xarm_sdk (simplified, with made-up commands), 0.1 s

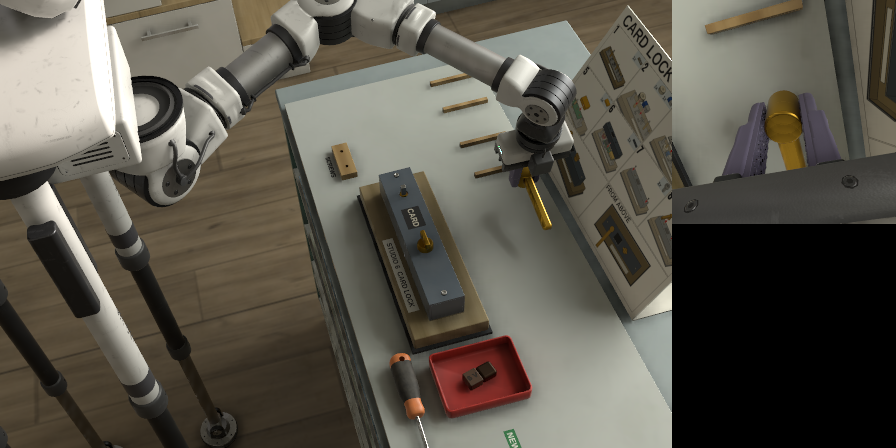R 815 -14 926, 0 21 -98, 100 -1 -1, 25. Base. Camera 374 -911 2013, 8 64 -77, 97 -24 -10
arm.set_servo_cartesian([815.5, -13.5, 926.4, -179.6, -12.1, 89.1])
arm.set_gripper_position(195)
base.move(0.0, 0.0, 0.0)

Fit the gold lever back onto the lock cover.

arm.set_servo_cartesian([786.4, -11.5, 960.4, -177.3, -10.2, 76.6])
arm.set_gripper_position(124)
base.move(-0.2, -0.1, 0.0)
